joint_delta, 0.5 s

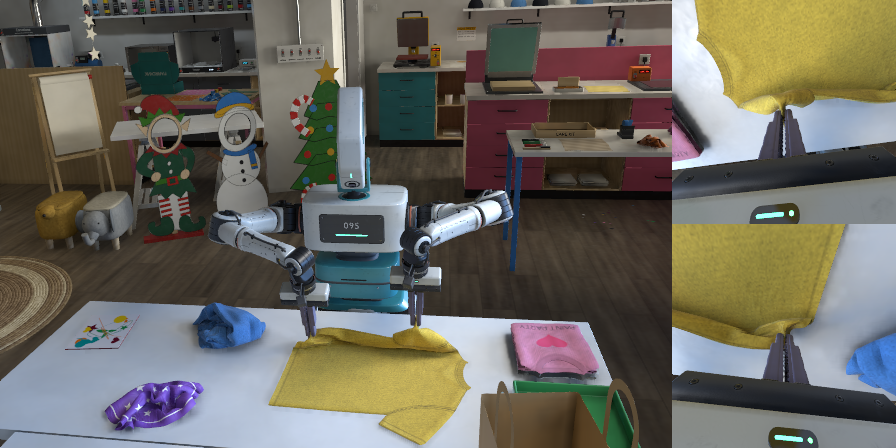R joints 105 22 -103 87 119 -91 62, 420 -84 817, -27 0 -96, 0 -100 0, 4. L joints 121 38 -115 91 123 -94 46, 436 213 877, -21 0 -98, -1 -100 0, 5. Torso joints 195. Base. Camera 1930 280 1725, -92 -17 -35, -17 99 -4

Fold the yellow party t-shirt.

R462446500351530432420496 L429419506318486471411501 B500500500
